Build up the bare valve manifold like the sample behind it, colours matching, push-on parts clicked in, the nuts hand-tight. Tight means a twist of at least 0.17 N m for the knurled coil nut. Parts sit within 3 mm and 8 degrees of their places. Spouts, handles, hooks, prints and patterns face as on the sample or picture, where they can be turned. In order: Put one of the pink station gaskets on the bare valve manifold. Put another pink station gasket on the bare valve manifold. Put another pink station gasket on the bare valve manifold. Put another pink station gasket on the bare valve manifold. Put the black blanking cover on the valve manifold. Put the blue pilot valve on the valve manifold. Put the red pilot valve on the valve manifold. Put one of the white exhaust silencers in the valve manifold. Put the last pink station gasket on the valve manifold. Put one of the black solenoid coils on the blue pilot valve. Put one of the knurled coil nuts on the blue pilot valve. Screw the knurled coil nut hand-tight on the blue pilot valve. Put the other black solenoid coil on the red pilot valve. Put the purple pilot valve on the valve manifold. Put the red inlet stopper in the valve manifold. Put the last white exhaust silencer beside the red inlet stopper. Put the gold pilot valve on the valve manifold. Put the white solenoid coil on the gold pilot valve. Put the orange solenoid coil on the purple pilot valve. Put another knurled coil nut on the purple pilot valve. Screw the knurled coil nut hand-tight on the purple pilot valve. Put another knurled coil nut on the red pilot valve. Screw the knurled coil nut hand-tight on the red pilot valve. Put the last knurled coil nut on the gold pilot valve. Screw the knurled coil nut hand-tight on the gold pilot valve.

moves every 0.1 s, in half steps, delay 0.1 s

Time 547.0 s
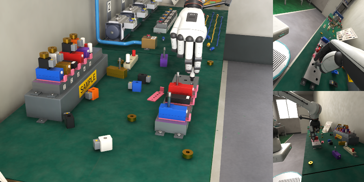C524 R549604533502600500476500403004t521554676i534577678m509580677r486561579l469560572e631495519

R501506502493500500500
R502508503488500500500
R502510503491500501500
R501512502
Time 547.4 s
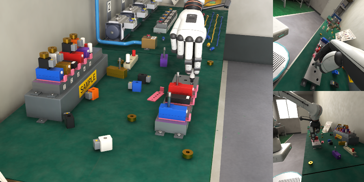C524 R549605533502600494476495403004t521554676i534577678m509580677r486561579l469560572e629496521

R502510499
R502508499
R502506499
R500508500
